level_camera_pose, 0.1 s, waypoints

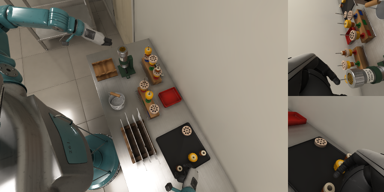R 217 763 -43, -18 95 25, 80 0 60, 27, tips 15 17 124, 15 75 126, 6 43 74. L -164 550 551, 32 74 59, -88 1 47, 14, tips 15 -26 125, 16 -67 126, 6 -44 74. Base. Camera 822, 4 91 41, 100 -5 0
R554691239482595525580500560027t500500500i500500500m500500500 L459638388532574559412501547014t500500500i500500500m500500500 B500500500

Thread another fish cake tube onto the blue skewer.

R555693240482595525580500560022t500503500i500498499m500500499 L459637388531574559412500547014
